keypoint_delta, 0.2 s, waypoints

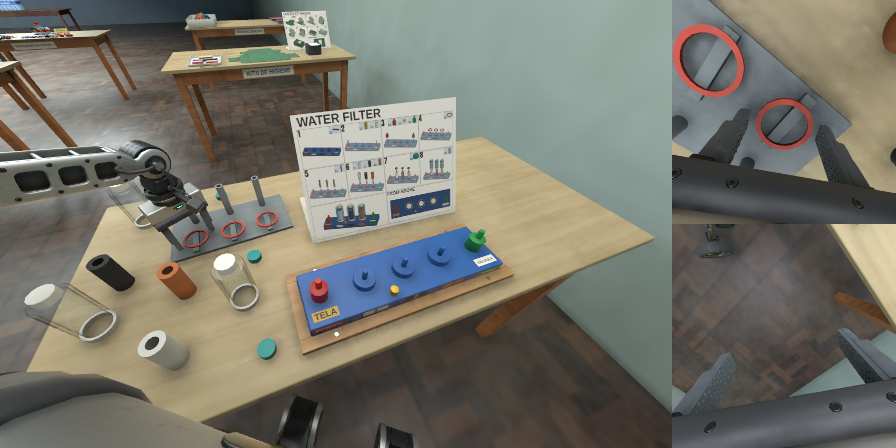R 491 236 89, 0 100 1, 17 -1 98, 110. L -351 435 383, 0 100 0, -64 0 -77, 72. Base. Head 15 46. Camera 464, 0 72 70, 100 0 0

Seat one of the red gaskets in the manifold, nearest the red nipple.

R500500500 L500500500510500512490500487 B500500500 E500500
